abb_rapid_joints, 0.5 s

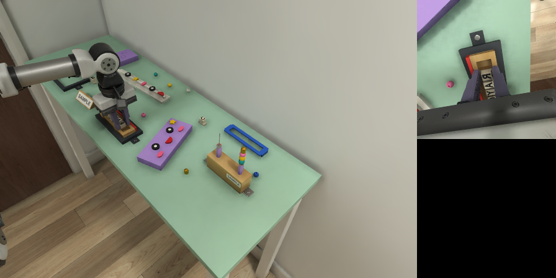R joints -69 91 93 101 89 87 79, 724 164 38, 0 0 -100, -93 36 0, 22. Torso joints 594. Base. Camera 251 -358 629, 64 30 -71, 43 -90 1
MoveAbsJ [-69.2,91.1,92.9,101.1,89.3,87.0,79.1], vmax, fine, tool0;
g_MoveTo 22.3;
Set_torso [594.1];
Set_base [0.0,0.0,0.0];

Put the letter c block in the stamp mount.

MoveAbsJ [-68.1,92.8,91.0,100.4,87.2,88.5,75.0], vmax, fine, tool0;
g_MoveTo 27.7;
